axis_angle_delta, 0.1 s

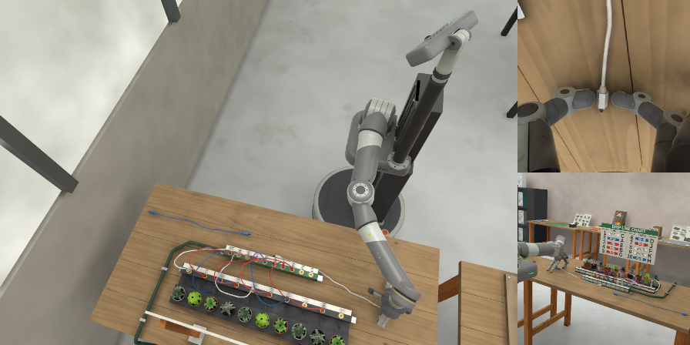R -126 741 8, 2 6 -100, -27 -96 -7, 20, tips 0 -23 158, 30 125 156, 0 20 160, -30 125 157. Base. Camera 185 1044 1547, 22 -45 -86, -95 -29 -9

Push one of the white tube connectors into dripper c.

position: 0.0 0.0 0.0; rotation: 0.94 -0.32 0.07 0.3; gripper: 1.1; thumb: 0.0 0.5 0.0; index: 0.0 -0.1 0.1; middle: 0.0 -0.5 0.0; ring: 0.0 0.0 0.0
base: 0.0 0.0 0.0
